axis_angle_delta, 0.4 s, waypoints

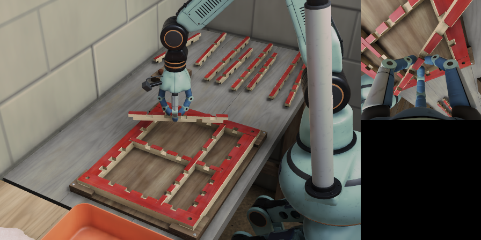R 339 155 91, -2 4 -100, 48 -88 -4, 18, tips 0 -19 146, 14 8 145, -14 8 145. Base. Camera -245 1161 889, 40 -71 -58, -87 -49 0

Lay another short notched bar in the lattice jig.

position: -3.0 14.6 0.1; rotation: 0.06 0.02 -1.00 16.9; gripper: 0.3; thumb: 0.0 0.7 -0.3; index: -0.2 -0.6 -0.2; middle: 0.0 -0.3 -0.1
base: 0.0 0.0 0.0
